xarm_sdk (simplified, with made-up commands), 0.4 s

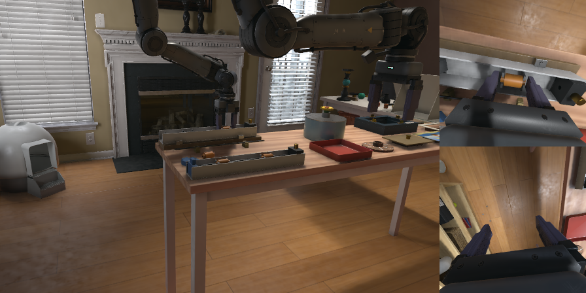R 560 -284 251, 0 0 -100, 0 100 0, 94. L 408 367 57, 1 0 -100, 100 0 1, 58. Base. Camera -160 -845 399, 39 87 -30, 92 -40 3
right.set_servo_cartesian([559.8, -283.7, 251.4, 180.0, 0.0, -180.0])
right.set_gripper_position(850)
left.set_servo_cartesian([408.2, 366.5, 56.7, 179.7, 0.1, 90.0])
left.set_gripper_position(527)
base.move(0.0, 0.0, 0.0)

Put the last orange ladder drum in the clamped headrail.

left.set_servo_cartesian([403.0, 359.6, 95.5, 179.7, 0.1, 90.0])
base.move(0.0, 0.1, 0.0)
